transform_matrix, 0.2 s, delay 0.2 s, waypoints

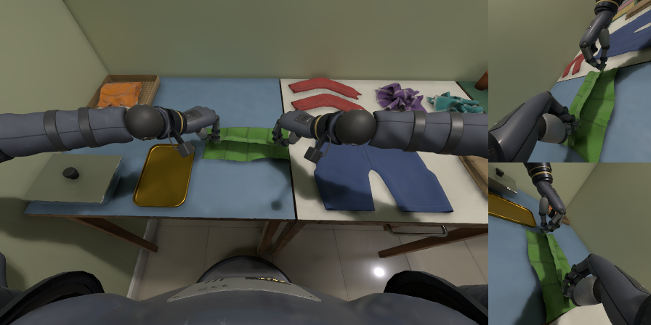R 492 -107 55, 18 18 -97, 69 68 26, 0, tips 17 41 124, 23 53 124, 6 46 125, -10 43 56, -22 42 51. L 507 87 55, 18 -18 -97, -68 69 -26, 0, tips 15 -42 124, 23 -46 124, 2 -47 125, -10 -43 56, -22 -42 51. Base. Head 0 57. Camera 120 0 516, 54 0 -84, 0 -100 0
right matrix: -0.705 0.685 0.183 0.492 0.709 0.681 0.181 -0.107 -0.001 0.258 -0.966 0.055; gripper: 0.000; thumb: 0.017 0.041 0.124; index: 0.023 0.053 0.124; middle: 0.006 0.046 0.125; ring: -0.010 0.043 0.056; little: -0.022 0.042 0.051
left matrix: -0.711 -0.679 0.184 0.507 -0.703 0.687 -0.183 0.087 -0.002 -0.260 -0.966 0.055; gripper: 0.000; thumb: 0.015 -0.042 0.124; index: 0.023 -0.046 0.124; middle: 0.002 -0.047 0.125; ring: -0.010 -0.043 0.056; little: -0.022 -0.042 0.051
base: 0.000 0.000 0.000
head: -0.001 1.000

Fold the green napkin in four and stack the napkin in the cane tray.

right matrix: -0.707 0.685 0.176 0.489 0.708 0.684 0.177 -0.107 0.000 0.250 -0.968 0.053; thumb: 0.018 0.068 0.111; index: 0.020 0.041 0.119; middle: 0.004 0.034 0.117; ring: -0.011 0.043 0.055; little: -0.021 0.041 0.052
left matrix: -0.711 -0.681 0.173 0.504 -0.703 0.690 -0.174 0.087 -0.001 -0.245 -0.969 0.053; thumb: 0.017 -0.061 0.116; index: 0.020 -0.038 0.121; middle: 0.004 -0.037 0.120; ring: -0.010 -0.041 0.057; little: -0.021 -0.041 0.052
head: -0.001 0.992
